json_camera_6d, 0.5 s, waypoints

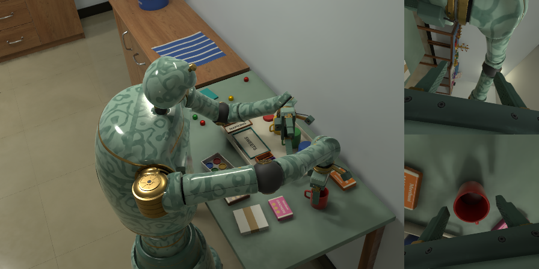R 407 197 1572, 9 73 68, -45 64 -63, 84. L 292 28 1508, -5 68 -73, -10 -73 -67, 84. Base. Camera 2110, -10 -73 -67
{"right": {"position": [0.407, 0.197, 1.572], "rotation": [0.890, 0.246, -0.385, -0.448, 0.636, -0.629], "gripper": 0.084}, "left": {"position": [0.292, 0.028, 1.508], "rotation": [0.993, -0.038, -0.108, -0.101, -0.734, -0.672], "gripper": 0.084}, "base": [0.000, 0.000, 0.000]}

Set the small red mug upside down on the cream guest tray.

{"right": {"position": [0.409, 0.208, 1.581], "rotation": [0.892, 0.242, -0.382, -0.443, 0.637, -0.630], "gripper": 0.084}, "left": {"position": [0.292, 0.028, 1.507], "rotation": [0.993, -0.038, -0.108, -0.101, -0.734, -0.671], "gripper": 0.084}, "base": [0.000, 0.000, 0.000]}
